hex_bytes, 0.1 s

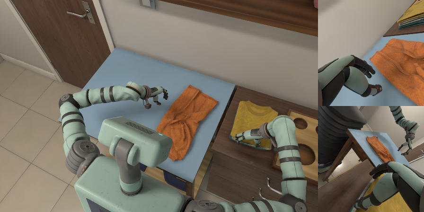R 285 1065 480, 1 100 0, -96 1 29, 66, tips 13 0 105, 18 78 105, 3 79 105. L -85 1042 718, 22 98 -3, -71 13 -70, 28, tips 13 -19 104, 18 -60 106, 3 -60 105. Base. Camera 1125, -8 83 55, 100 10 0

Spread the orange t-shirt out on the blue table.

7E98058037F97F58002F0800800800800800800800800800800800800800800800A70800800800800800800800800800800800800
